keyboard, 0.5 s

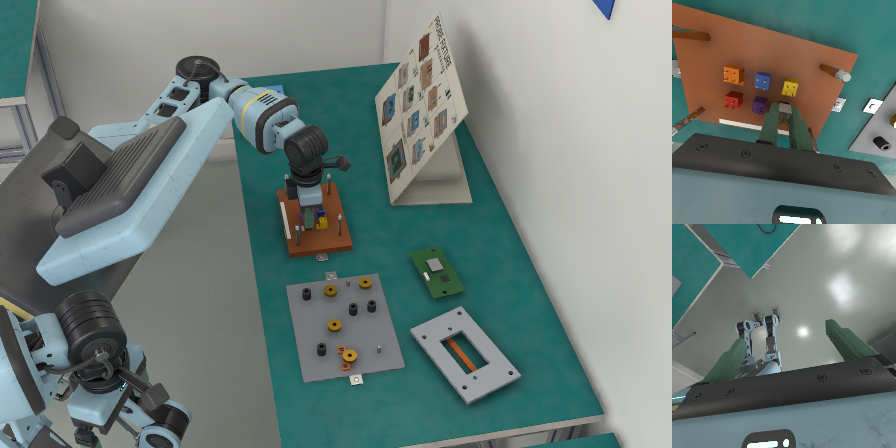R -287 990 620, 0 100 0, -29 0 -96, 110. L -56 1294 1339, 0 100 0, 18 0 -98, 15. Base. Camera 1337, 0 70 72, 100 0 0

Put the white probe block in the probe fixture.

L> f6 x15
